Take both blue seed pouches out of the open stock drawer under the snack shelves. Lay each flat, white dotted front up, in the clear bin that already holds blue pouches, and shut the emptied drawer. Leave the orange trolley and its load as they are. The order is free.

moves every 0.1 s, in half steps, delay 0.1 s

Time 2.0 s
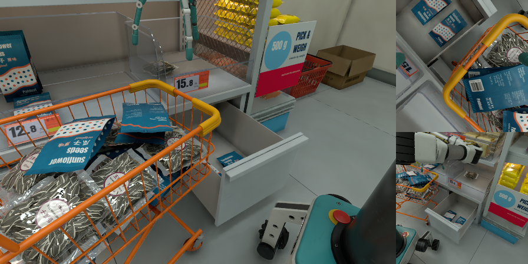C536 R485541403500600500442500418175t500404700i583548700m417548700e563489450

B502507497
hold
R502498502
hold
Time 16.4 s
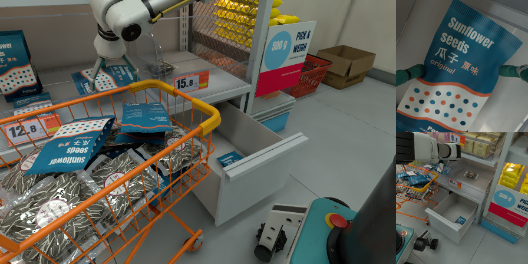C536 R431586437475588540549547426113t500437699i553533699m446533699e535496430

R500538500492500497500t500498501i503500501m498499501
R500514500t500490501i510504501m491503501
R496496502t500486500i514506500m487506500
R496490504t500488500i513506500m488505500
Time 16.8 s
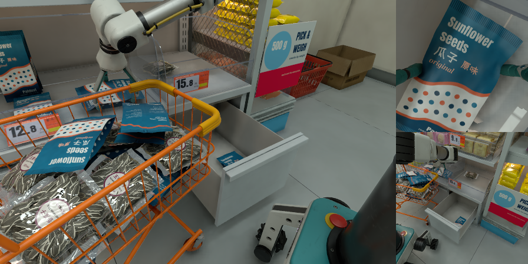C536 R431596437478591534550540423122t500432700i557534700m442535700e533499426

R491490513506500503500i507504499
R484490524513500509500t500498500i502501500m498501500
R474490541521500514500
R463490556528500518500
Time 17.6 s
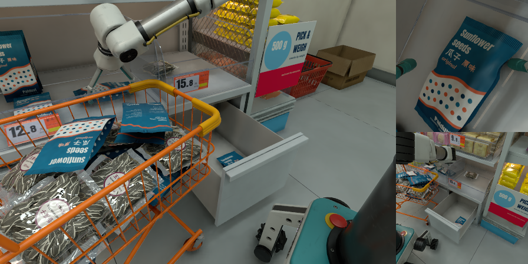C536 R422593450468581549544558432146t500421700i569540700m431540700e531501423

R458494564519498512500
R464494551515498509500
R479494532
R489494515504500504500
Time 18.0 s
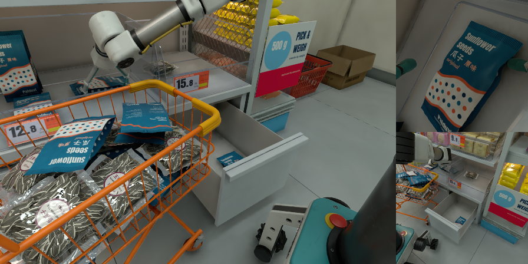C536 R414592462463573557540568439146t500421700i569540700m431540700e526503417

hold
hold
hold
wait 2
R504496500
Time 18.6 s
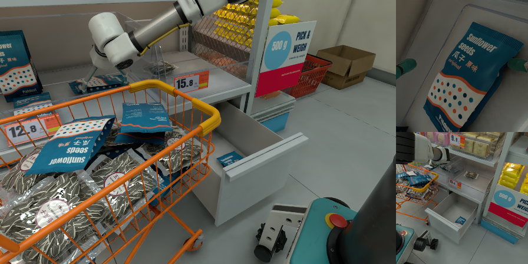C536 R413592464462572558539570440146t500421700i569540700m431540700e525503415

hold
hold
R504496498
hold
hold
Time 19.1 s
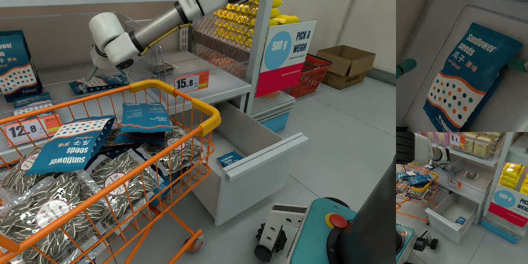C536 R413592465462572558539570440146t500421700i569540700m431540700e525503416

hold
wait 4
R512482481
R527466461
R544446434
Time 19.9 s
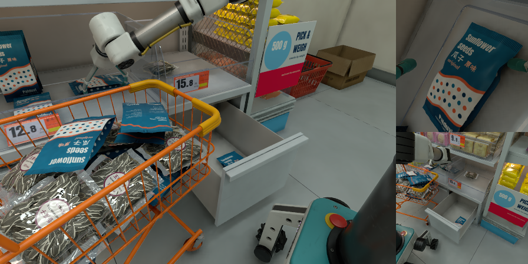C536 R414591463462572558539570440146t500421700i569540700m431540700e526503417

R557430415e546470566
R565422402502500502500e546470562
R569416397
R569416397
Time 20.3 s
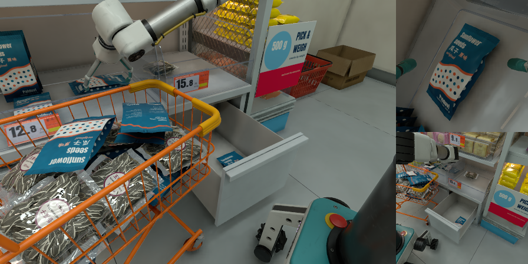C536 R423581450461571559539570441146t500421700i569540700m431540700e534499427

R569416395
R565414396498500496500
R563414396493500495500
R555410395487502489500e495468511
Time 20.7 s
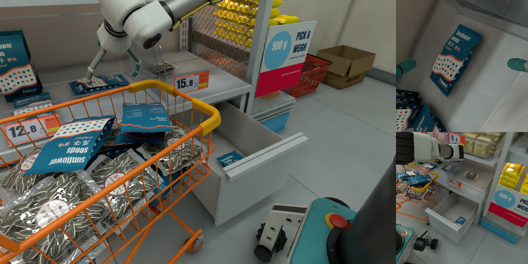C536 R433567434461571558539570441146t500421700i569540700m431540700e539495434

R553410397481502486500e489464507
R560410406474504482500e493462511
R577418421468506481500
R600436453466512481500
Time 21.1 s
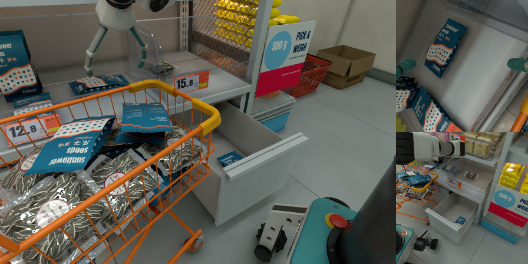C536 R441556419466578552542562434146t500421700i569540700m431540700e539490436

R619456483466516483500
R632476512468520485500
R637488530471522487500
R638494540473524488500
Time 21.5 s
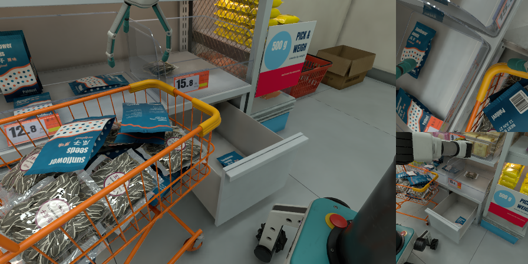C536 R463548413478590537541543419146t500421700i569540700m431540700e548487443

R638496542473524490500
R638500542473524490500
R636504542473526490500e642480537
R636514538473526488500
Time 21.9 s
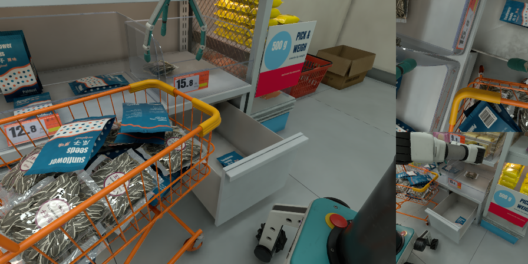C536 R486548420486596525531528409146t500421700i569540700m431540700e569487451

R634524536475530490500t500497500i503502500m497502500
R631542530475532490500t500494500i505503500m495503500
R625558525477534492500
R616578516479538492500
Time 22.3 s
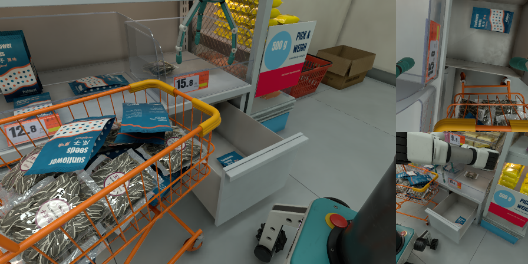C536 R508554425494599512516513402155t500416700i573542700m427542700e592484454

R603592509483540493500
R591608502487540493500
R578618495489540493500
R566626492491540495500
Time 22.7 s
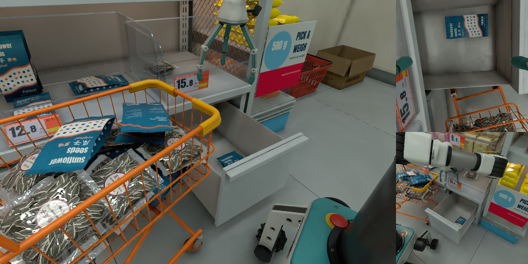C536 R525569426499600503495503400158t500415700i574543700m426543700e610484453

R558630493494542497500e531526485
R554632497496542496500
R548634500498540496500
R543636504500540498500
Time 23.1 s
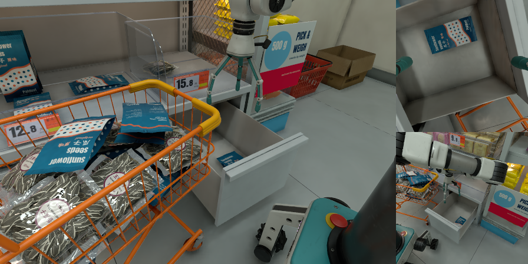C536 R534591425502600499471499404158t500415700i574543700m426543700e616489450

R539638511502540498500
R534638517504540498500
R530638519504540498500
R524638524506540499500
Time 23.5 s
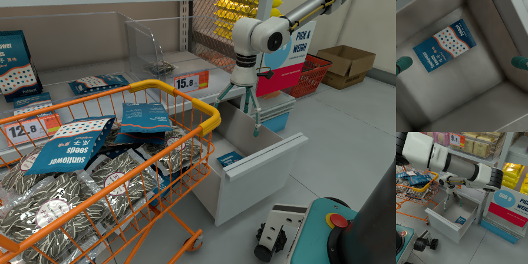C536 R540611426504600498453500412158t500415700i574543700m426543700e617496447

R522638526508540499500
R520638526508540499500e473568468
R521638528508540499500e467570465
R521638528508538499500
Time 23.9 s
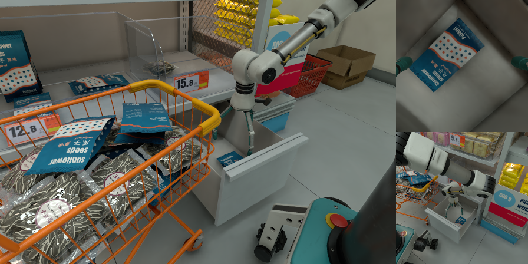C536 R544637431505600500432504427158t500415700i574543700m426543700e614507442

R520634526508538499500
R518618522508534499500
R514594519506526499500
R509558511504516500500
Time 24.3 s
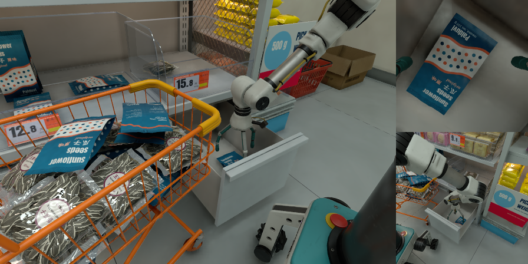C536 R547658435506600503419507442158t500415700i574543700m426543700e608519436

R505528506
R502508502502504500500
hold
hold
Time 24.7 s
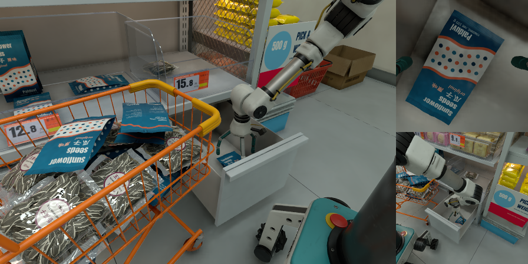C536 R548664437507600504416508447158t500415700i574543700m426543700e606523432

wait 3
R498496500
hold
hold
R504522502
R509548505
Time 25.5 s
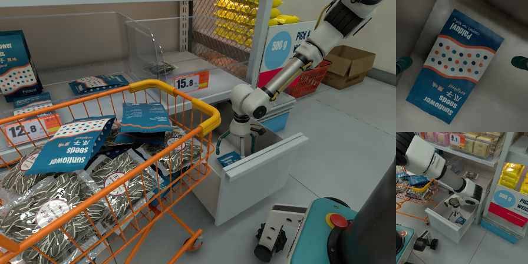C536 R548664437507600504416508447158t500415700i574543700m426543700e606524432

R509568505
R506572503
R504564502
R504550500
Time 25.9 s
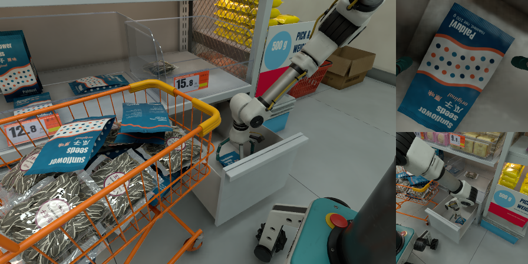C536 R549675438507600504416508447158t500415700i574543700m426543700e602529428

R502530500
hold
hold
Rt500502500i498499500m502499500
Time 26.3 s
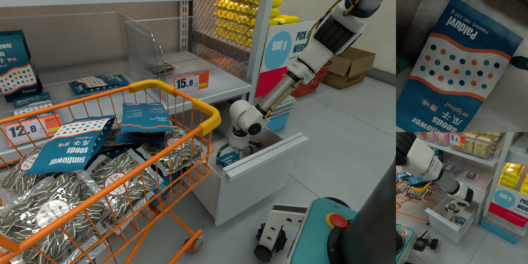C536 R549680438507600504416508447158t500415700i574543700m426543700e598533424

R500498500t500508500i493496500m507496500
Rt500512500i490494500m510494500
Rt500511500i490495500m510494500
Rt500511500i490495500m510494500
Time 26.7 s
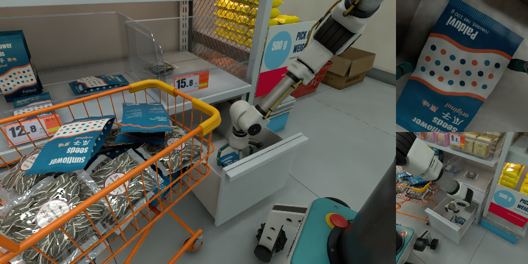C536 R549680438507600504416508447139t500424700i566538700m434538699e598533424

Rt500512500i490494500m511494500
Rt500503500i498498500m503498500
Rt500506501i494496501m506496501
Rt500506501i494496501m506495501
hold
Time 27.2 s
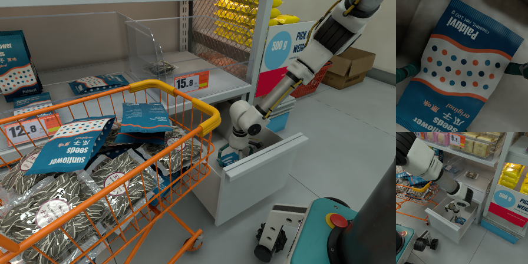C536 R549680438507600504416508447125t500430699i559535700m441535699e598533424

hold
Rt500505500
Ri496497500
Rm504497500
Rt500505500
Ri496496500m504497500
Rt500505500m504497500
Rt500505500i495496500
R500490498m505497500
R500478498t500506500
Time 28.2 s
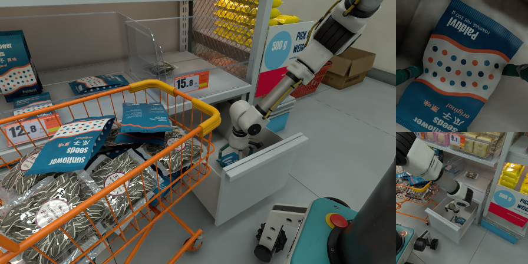C536 R549680438507600504416508447115t500434699i555532700m446532700e598533424

R496454496i495496500m505496500e516474527
R489422493e530458541
R485396487500496500500t500506500i494496500m505496500e539444553
R484376481498490500500
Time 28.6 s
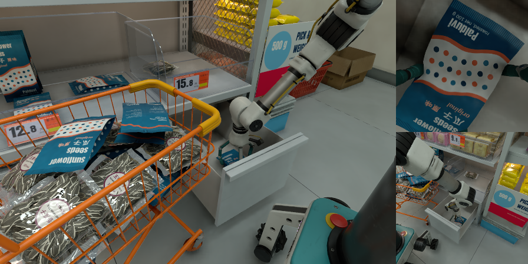C536 R548675438506600504416508447113t500436699i554532700m447532700e601530427

R482368478496482500500m505496500
R484364475496474500500
R484366473494468501500i496496500m504497500
R484366473494464503500t500504500i497497500m503497500
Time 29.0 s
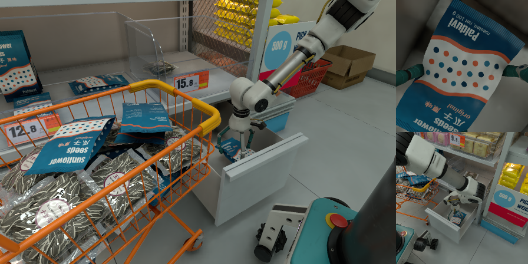C536 R546655434506600504420507440112t500437699i554532700m447531699e608519436

R486366473492462501500t500503500m502498500
R486366473492462501500i498498500m501498500
R485366471492462501500e519430532
R485366471494462501500e517432531
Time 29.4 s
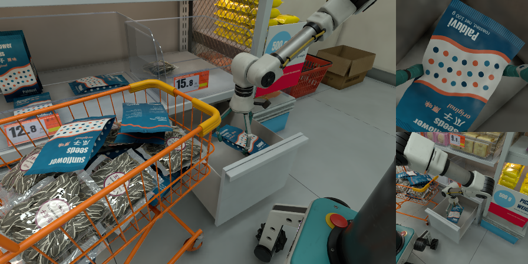C536 R543633430504600501434503425113t500436699i554532700m447532699e614507442

R485366471494462503500i496497500m503497500
R485366471494464501500t500505500i495496500m504497500
R486376475494466501500
R486394479494470501500i496496500
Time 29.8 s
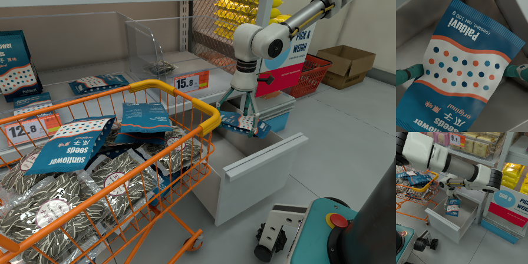C536 R540612426503600499452500413113t500436699i554533699m447532699e617497447

R491424485496478500500i497497500
R495456490t500503500m503497500
R499478494i498497500m502498500
hold
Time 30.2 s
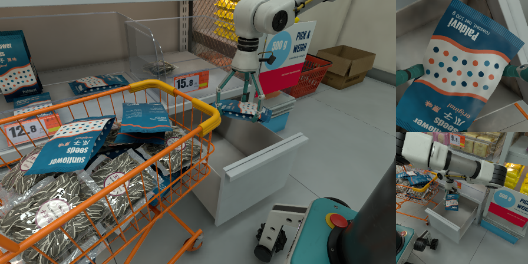C536 R538598423503600497464498407113t500436699i554533699m447532699e619491448

Rt500503501
hold
Rm501498501
Rt500506500i495496500m504496500
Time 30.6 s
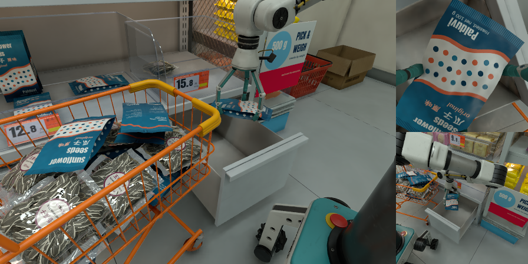C536 R538597423503600496465498406114t500435699i555532699m447532699e619491448

Rt500507500i494495500m506495500
Rt500508500i493495500m507495500
Rt500506500
R498494498t500505500i496497500m503497500
R490474501500494500500m502498500
R476448502502484502500t500504500i498498500
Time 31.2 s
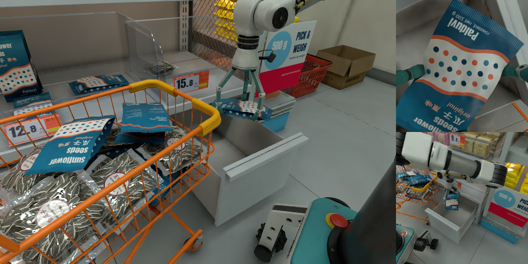C536 R538597423503600496465498406110t500437699i553532699m448531699e619491448

R462414505504474504500t500503500m502498500
R451388508506466503500m502498500
R443372509508462503500
R439366510510458503500i498497501e462466520
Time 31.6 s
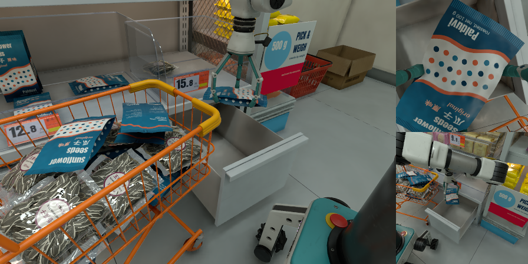C536 R532584424501600499478499402112t500436699i554532699m447531699e617488450

R430368504511458505500e449468519
R422374501512458505500m502498501
R407388492516458505500i497497500
R392402484519460506500m502498500
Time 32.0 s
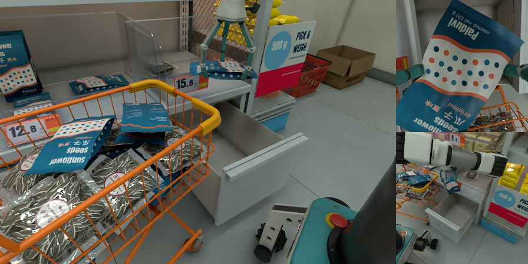C536 R520563426498600505502505400114t500436699i555533700m447532699e609483453

R379420475523462506500t500506501i494495500m505496500
R373436469525466508500t500507501i493495500m507495500
R366456464527468508500
R364470458527472510500t500505500i495496500m504497500e358512479
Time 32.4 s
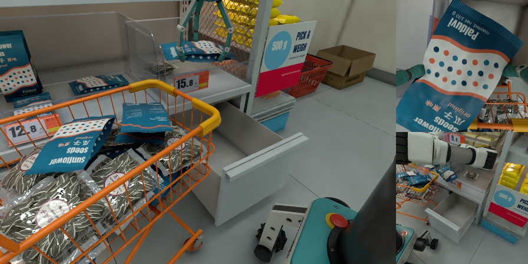C536 R503552424494599514520515403111t500437700i554532699m448531700e589484454

R361484454527474510500t500503500i497497500m502497500
R359490453527476510500m502498500
R361494450527476510500t500503500m501498500
R361496452529476511500i498498500
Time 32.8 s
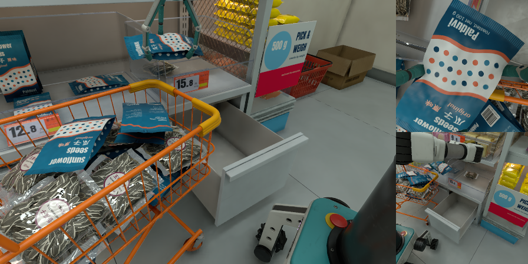C536 R477548418485595529535532412111t500437699i554532699m448531700e565486450

R361500456529476513500t500503500
R362510466531476513500
R377530493533480515500
R396552524536484519500t500504500i496496500m503497500
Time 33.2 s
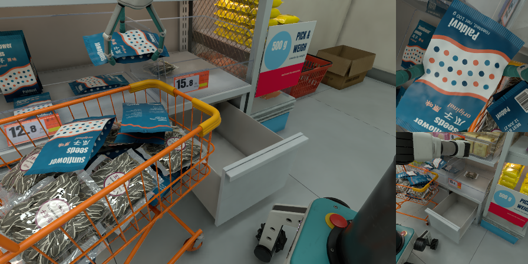C536 R454549412475588541544548424113t500437699i554533699m447532699e545488441

R421574557530490517500e482526478
R441590580521494512500e503528490
R450596593504498504500e508524495
R450600595492498497500i497497500
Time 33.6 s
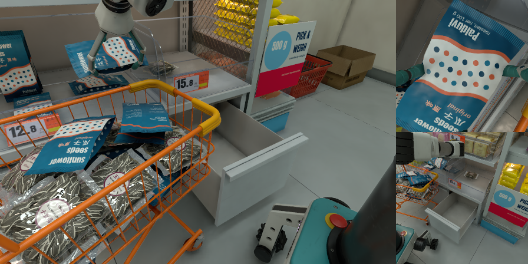C536 R440560422467579552543562434112t500437699i554533699m447532699e538491435

R450604591481500490500m502497500
R453608579477500486500t500503500i498497500m502498500
R468614551474500484500
R486616523475500486500
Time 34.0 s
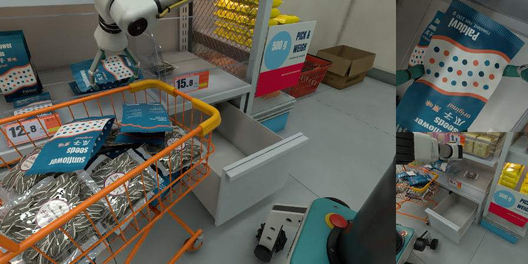C536 R432579436472585544547552429113t500437699i554533699m447532699e537494433

R496598504481500490500
R500572500487500493500m501498500
R498536500t500499501i502500501m497500501
R498508504496500498500t500491501i509504501m490504501
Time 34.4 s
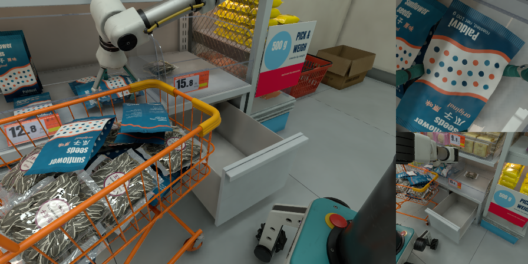C536 R431595437478591535550541424113t500436699i554533699m447532699e534500427

Rt500486500i513506500m486507500
R498492502t500487499i512505499m487506499
Ri508503499
Rt500498500i503501500m498501500
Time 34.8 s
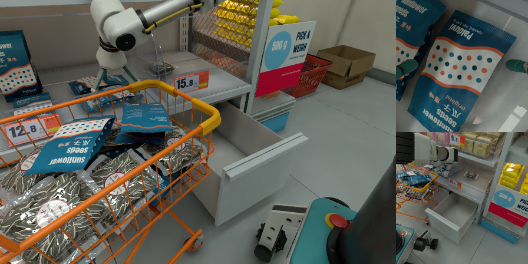C536 R431595438478592534550540423144t500421699i568539699m432539700e534500426

hold
Ri499500500
Ri499500500
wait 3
R502472498506500503500
R502446498511500507500
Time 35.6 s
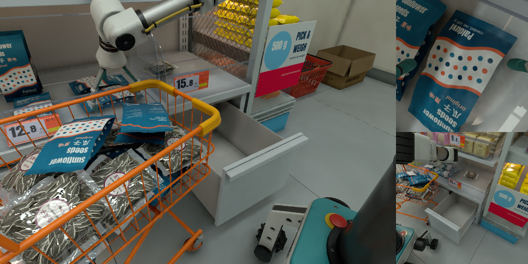C536 R431595438478592534550540423146t500421699i569540699m431540700e534500426

R507410491517500511500e517468533
R514388481521500514500e522462538
R528380457526500516500
R542384436528500518500
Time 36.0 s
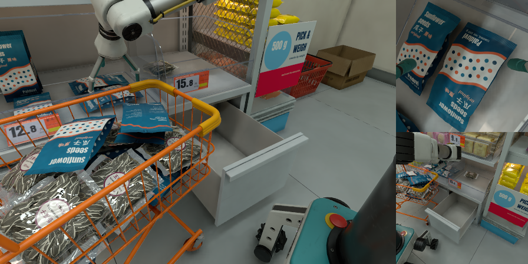C536 R431581437472586542547550428146t500421699i569540699m431540700e536496431

R551392417524500516500
R552396409517500512500
R548398405504500504500
R546400407493502495500
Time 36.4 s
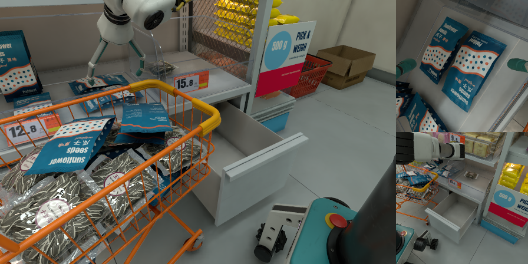C536 R439563425465578552543563435146t500421699i569540699m431540700e540493435

R563410424481504486500
R588426448472506480500e527468530
R611448484468510481500e561474549
R625468509468512483500
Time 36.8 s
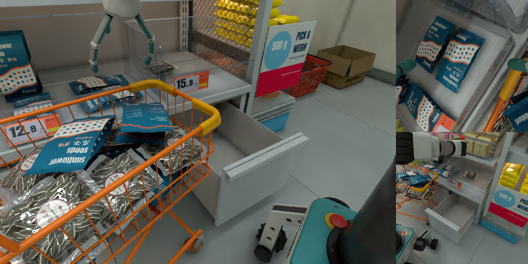C536 R450550413471585544545553428146t500421699i569540699m431540700e540488437

R633486528471514487500
R636494538473514486500
R636496542475514486500
R636498542475516486500
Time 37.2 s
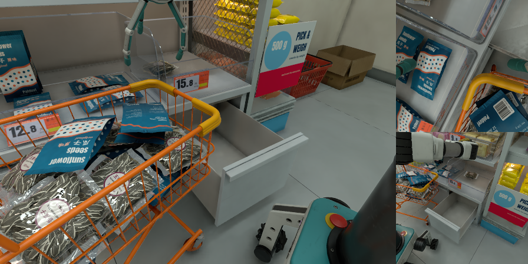C536 R469548415480592532543538418146t500421699i569540699m431540700e557486447

R636502540475516486500
R636508540475516488500
R634520538477518486500
R634530536477520486500t500497500i502501500m498501500
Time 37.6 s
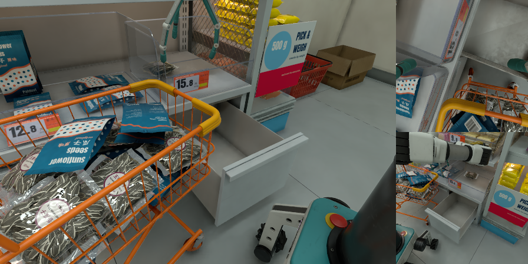C536 R494550422489598518537521410146t500421699i569540699m431540700e579484454

R629544532477522486500t500492500i507504500m493504500
R625554529477522486500t500487500i512507500m488507500e626480497
R619568523479524486500t500487500i512507500m488507500e614480492
R612580520481524486500
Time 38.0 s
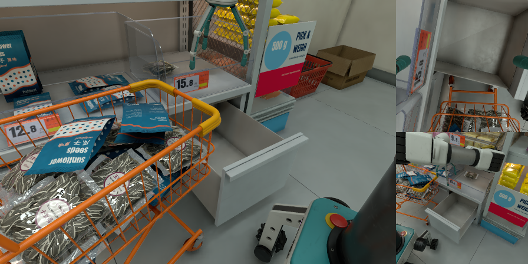C536 R516557427498600506527506404169t500409699i579545699m421545700e601482455

R606592517481526486500
R600600513483526488500
R593606510483528488500
R591608504485528487500
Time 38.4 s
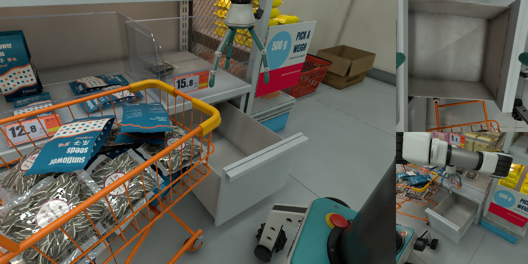C536 R534573429505600495513494401175t500404699i583548699m417548700e616480452

R592606494485528485500
R593602482486528483500
R595592463486530483500
R595582445486530483500
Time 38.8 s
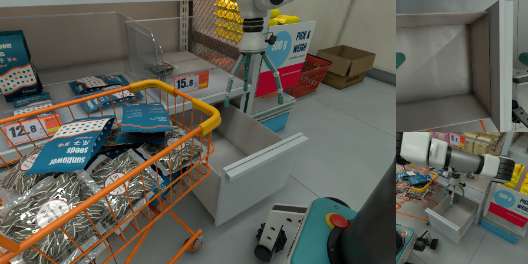C536 R549590427512598485496485401175t500404699i583548699m417548700e623481450

R596566427486530483500
R592550411488530481500
R587534396488528481500e517504492
R582524388490528481500
